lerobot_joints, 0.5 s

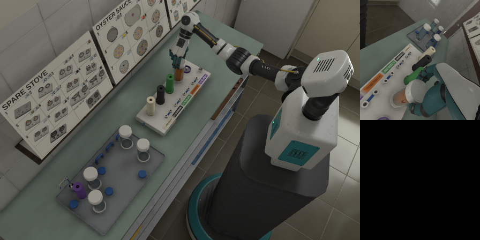R joints 50 32 52 59 -107 -86, 528 -411 187, 0 0 -100, 22 98 0, 53, tips 15 12 125, 24 80 126, 7 80 126, -10 40 66, -22 39 59. Torso joints 452. Base. Camera 316 686 1485, 8 -51 -86, -96 -27 8
{"j1.pos": 50.0, "j2.pos": 31.7, "j3.pos": 52.5, "j4.pos": 59.3, "j5.pos": -106.6, "j6.pos": -85.6, "grip.pos": 55, "thumb_x.pos": 15.1, "thumb_y.pos": 11.9, "thumb_z.pos": 124.8, "index_x.pos": 24.2, "index_y.pos": 79.7, "index_z.pos": 125.7, "middle_x.pos": 6.7, "middle_y.pos": 79.5, "middle_z.pos": 126.3, "ring_x.pos": -9.9, "ring_y.pos": 40.2, "ring_z.pos": 66.2, "little_x.pos": -21.5, "little_y.pos": 39.1, "little_z.pos": 59.3, "t1.pos": 451.5, "forward.pos": 0.0, "left.pos": 0.0, "turn_left.pos": 0.0}

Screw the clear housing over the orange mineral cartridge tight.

{"j1.pos": 40.1, "j2.pos": 35.3, "j3.pos": 67.2, "j4.pos": 63.8, "j5.pos": -97.9, "j6.pos": -66.2, "grip.pos": 38, "thumb_x.pos": 16.0, "thumb_y.pos": 26.4, "thumb_z.pos": 122.6, "index_x.pos": 22.9, "index_y.pos": 72.4, "index_z.pos": 124.3, "middle_x.pos": 5.6, "middle_y.pos": 72.2, "middle_z.pos": 123.4, "ring_x.pos": -9.9, "ring_y.pos": 40.2, "ring_z.pos": 60.9, "little_x.pos": -20.1, "little_y.pos": 40.2, "little_z.pos": 55.0, "t1.pos": 451.5, "forward.pos": 0.0, "left.pos": -0.1, "turn_left.pos": 0.0}
